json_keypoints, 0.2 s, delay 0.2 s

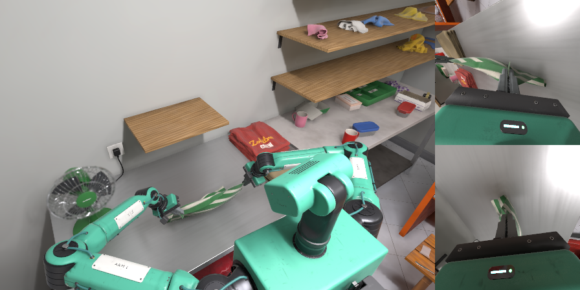R 597 -191 1006, 42 16 -89, -90 -3 -43, 2. L 578 159 1005, 1 -60 -80, 26 77 -58, 2. Base. Camera -175 382 1974, 70 -38 -61, -47 -88 1
{"right": {"points": [547.2, -210.3, 1113.4, 607.1, -190.9, 1010.7, 587.3, -191.5, 1001.4]}, "left": {"points": [577.0, 231.7, 1101.2, 580.9, 167.8, 999.1, 575.1, 150.9, 1011.9]}, "base": [0.0, 0.0, 0.000]}

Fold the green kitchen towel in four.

{"right": {"points": [508.3, -214.1, 1074.3, 568.5, -193.8, 972.0, 550.5, -194.3, 963.3]}, "left": {"points": [554.8, 231.2, 1061.1, 545.7, 165.0, 960.9, 538.4, 150.6, 973.1]}}
